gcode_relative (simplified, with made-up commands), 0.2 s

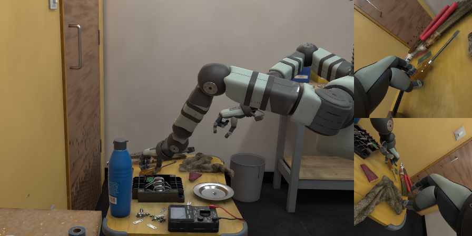R 504 18 137, 28 14 -95, 82 48 31, 19, tips 13 17 105, 13 61 105, 6 36 62, -9 34 55. L 643 248 17, 26 -2 -96, -96 8 -26, 20, tips 13 -22 104, 17 -55 105, 3 -56 105, -11 -55 103. Camera -260 1230 566, 61 -75 -26, -77 -63 3

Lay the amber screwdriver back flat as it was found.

T1 G91 G1 X0.0 Y0.0 Z0.0 A0.0 B0.0 C0.0 S18.6
T2 G91 G1 X0.7 Y-0.3 Z3.2 A0.2 B1.5 C-0.8 S5.5
T2 M100 (ring) 0.6 1.3 -1.0
